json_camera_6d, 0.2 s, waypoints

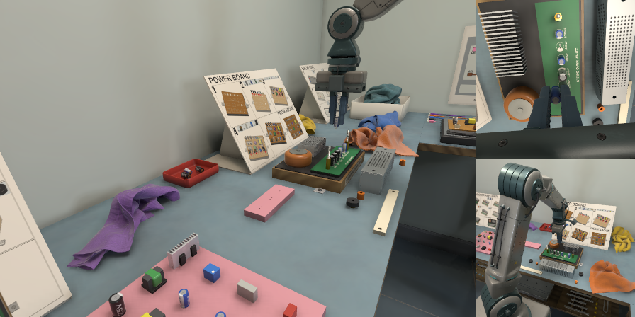R 258 -102 703, 3 94 35, 82 18 -55, 11. Base. Camera 1105, -4 -94 -35
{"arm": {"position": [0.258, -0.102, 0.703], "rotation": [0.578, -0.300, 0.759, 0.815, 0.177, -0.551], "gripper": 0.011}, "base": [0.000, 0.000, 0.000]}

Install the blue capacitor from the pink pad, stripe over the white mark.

{"arm": {"position": [0.286, -0.095, 0.729], "rotation": [0.578, -0.302, 0.758, 0.815, 0.175, -0.552], "gripper": 0.008}, "base": [0.000, 0.000, 0.000]}
